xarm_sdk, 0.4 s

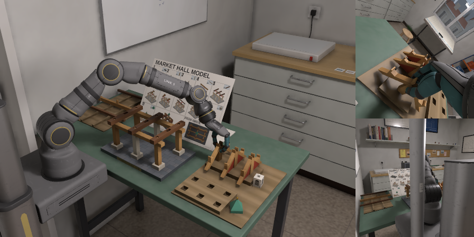R 475 -388 75, 0 0 -100, 0 -100 0, 12, tips 13 25 104, 18 50 105, 3 50 106. Base. Camera -498 -949 803, 69 54 -48, 61 -79 0
arm.set_servo_cartesian([474.9, -388.2, 75.4, -179.9, 0.0, 0.0])
arm.set_gripper_position(128)
arm.move_thumb(12.8, 25.0, 104.5)
arm.move_index(18.0, 49.8, 105.5)
arm.move_middle(3.2, 49.5, 105.6)
base.move(0.0, 0.0, 0.0)

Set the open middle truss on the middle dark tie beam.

arm.set_servo_cartesian([474.8, -388.1, 105.9, -179.9, 0.0, 0.0])
arm.set_gripper_position(0)
arm.move_thumb(13.8, 38.5, 100.5)
arm.move_index(17.0, 43.5, 103.2)
arm.move_middle(3.2, 46.0, 103.6)
base.move(0.2, 0.0, 0.0)
